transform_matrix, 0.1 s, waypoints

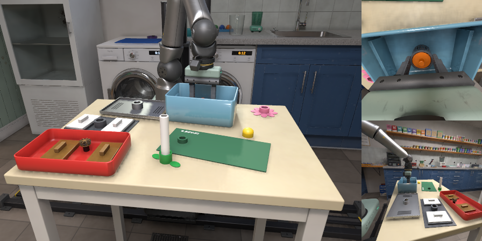R 400 176 48, 0 0 -100, -14 -99 0, 56. Camera 1230 224 360, -90 -13 -41, -14 99 -1
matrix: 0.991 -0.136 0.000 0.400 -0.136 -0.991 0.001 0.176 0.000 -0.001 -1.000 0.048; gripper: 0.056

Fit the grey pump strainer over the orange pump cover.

matrix: 0.990 -0.142 -0.003 0.400 -0.142 -0.990 0.001 0.177 -0.003 -0.001 -1.000 0.048; gripper: 0.074
